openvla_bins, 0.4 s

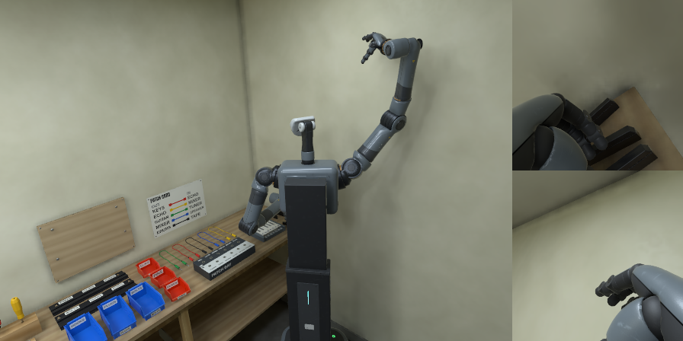R 506 -561 1464, -32 16 93, 20 -95 23, 96, tips 17 -13 122, 29 106 123, 6 107 125, -18 107 121. L 223 325 2140, 11 93 36, -59 35 -73, 28, tips 17 -24 123, 26 -69 125, 6 -68 125, -13 -40 67. Base. Camera 1916, -8 -95 -32

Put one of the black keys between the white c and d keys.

128 128 128 128 128 128 255 128 128 128 128 128 128 128 128 128 128 128 128 129 143 133 128 128 128 37 128 123 128 128 133 128 128 133 128 128 128 128 128 128 128
